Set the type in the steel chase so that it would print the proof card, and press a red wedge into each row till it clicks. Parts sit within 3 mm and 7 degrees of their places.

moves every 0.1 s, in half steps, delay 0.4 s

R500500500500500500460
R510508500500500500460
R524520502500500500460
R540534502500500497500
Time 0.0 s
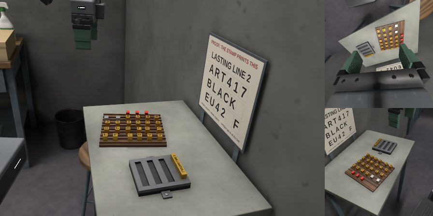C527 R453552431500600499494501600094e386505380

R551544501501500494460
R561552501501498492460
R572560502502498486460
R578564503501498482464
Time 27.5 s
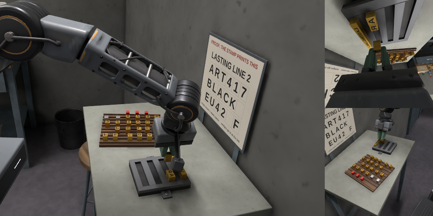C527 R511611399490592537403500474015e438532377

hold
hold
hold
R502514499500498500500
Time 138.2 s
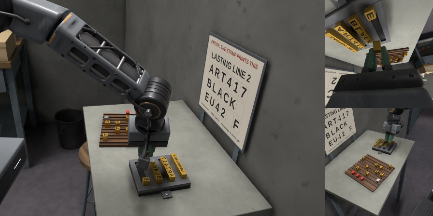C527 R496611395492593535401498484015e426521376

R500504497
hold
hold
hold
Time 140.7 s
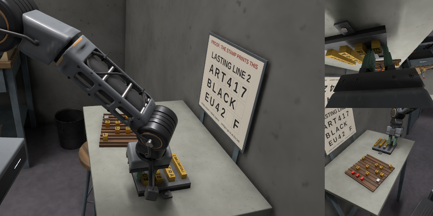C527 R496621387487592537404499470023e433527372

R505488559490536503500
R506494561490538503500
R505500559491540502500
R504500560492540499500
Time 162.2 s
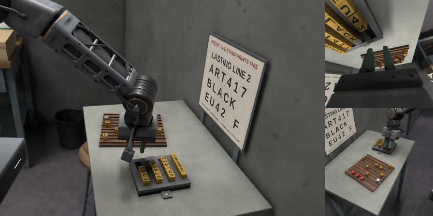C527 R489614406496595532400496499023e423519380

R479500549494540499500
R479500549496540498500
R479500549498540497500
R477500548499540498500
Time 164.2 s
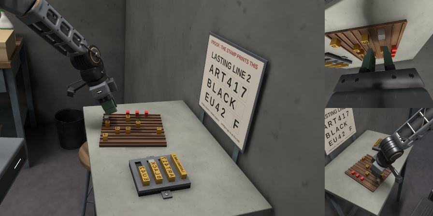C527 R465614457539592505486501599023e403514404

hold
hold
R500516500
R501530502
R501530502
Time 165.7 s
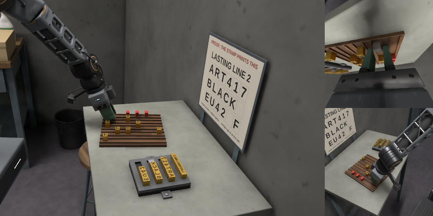C527 R464622459539592505488500599023e406518408

hold
hold
R500482500
R502464499500498500500
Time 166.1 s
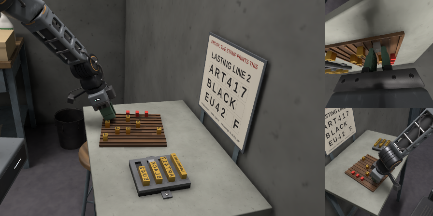C527 R464622459539592505488500599015e406518408

R505454491497484502500
R511458481493470508500
R518470471493462508500
R524484462493460508500
R526494455495460506500
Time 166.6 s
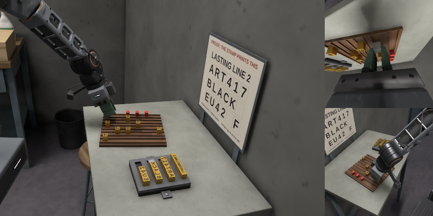C527 R464618459539592505487500599015e404516407

R525498453496460508500
R523500455495460506500
R523502455496460505500
R525502453498460504500
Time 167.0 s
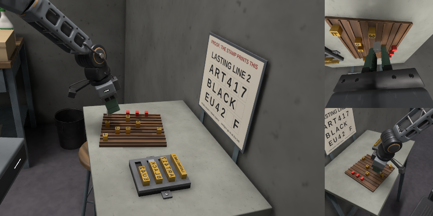C527 R468612452531595511460503591015e404513400

R525500453498460504500
R523500455498460504500
R522500453500460503500
R523500452501458502500
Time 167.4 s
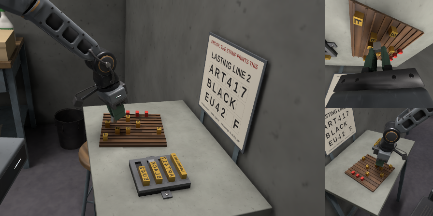C527 R473612442522596516435502576015e406513395

R523500452501458502500
R522500453502460503500
R521500451504460502500
R521500449504460499500
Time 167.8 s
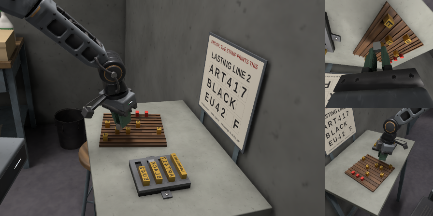C527 R478612432514597522416500554015e410513391

R521500449504460499500
R522498450507460500500
R522498450507460500500
R521500449509460498500
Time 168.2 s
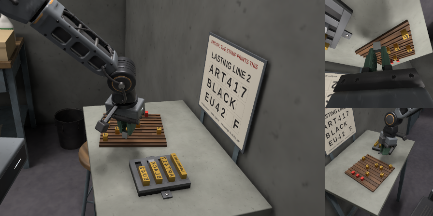C527 R483612422505596527404497527015e414514387

R521500449508460497500
R521504449510462497500
R519508450510464497500
R515514463506476498500
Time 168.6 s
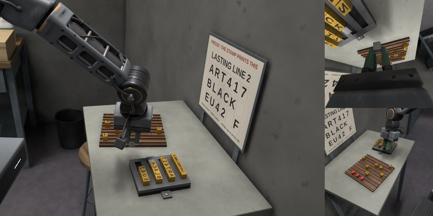C527 R487611411497595533400497498015e419516383

R508516481
R504510495
hold
R500500500
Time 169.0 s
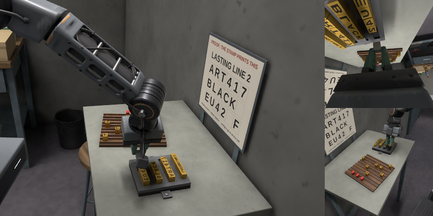C527 R492613400489592538404500472015e425520378

hold
hold
hold
R500514500
R502528499500500503500
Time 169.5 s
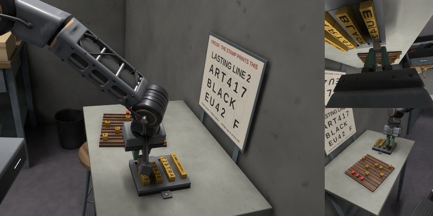C527 R492614399489592537405500470015e427522377

R502532499
R503524498
R500518497
R502514496
R500508497
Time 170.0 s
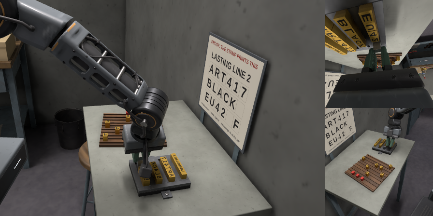C527 R492617399488592537405499470015e429523377

hold
hold
R500504500500500500510
R500504500500500500508
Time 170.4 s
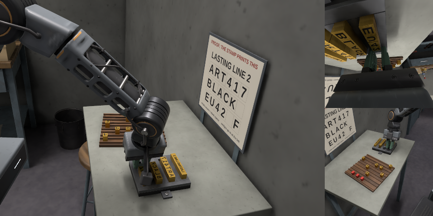C527 R493621398487592537405499470015e431525377

hold
hold
R500500500
hold
hold
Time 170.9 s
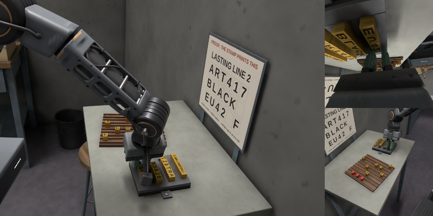C527 R493621398488592537405499470015e431525377

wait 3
R500484500
R498470501500502500500
R495470509496516501500
R491478517491530502500
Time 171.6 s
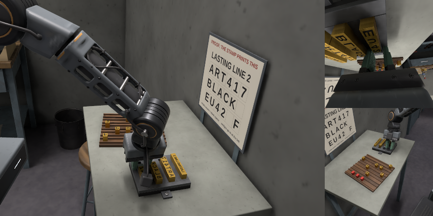C527 R493622398488592537405499470023e431525377

R488484524490538503500
R484488525490538503500
R482494526491538502500
R482496526493540500500
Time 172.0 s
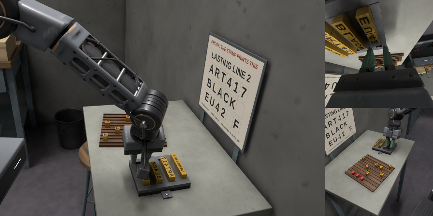C527 R492617399490593536402498478023e428523377

R484498525493540500500
R484498525493540500500
R482500526494540499500
R482498526496538498500
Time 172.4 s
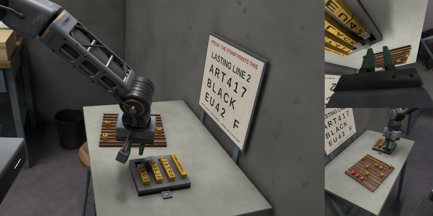C527 R489615405499595531400496506023e422518380

R483500523496538498500
R483500523496540498500
R481498525499540498500
R483498523500540497500
